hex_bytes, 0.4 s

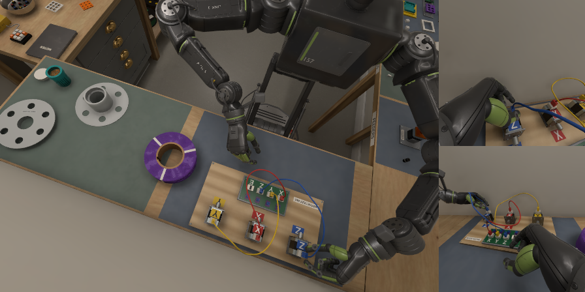R 163 625 197, 66 69 -29, -37 -4 -93, 14, tips 14 26 124, 15 67 125, 6 44 74, -10 40 66, -21 39 60. L 293 611 -99, -70 69 18, 28 4 96, 8, tips 15 -30 124, 15 -63 125, 6 -44 74, -10 -40 66, -22 -40 59. Base. Camera 717, 6 94 34, 100 -7 0

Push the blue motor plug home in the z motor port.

800800800800800800DB78008008008008008008008008008008008008008008007DC7F37F0800800800FFF8047D3801802830801800800800800800800800800800800800800
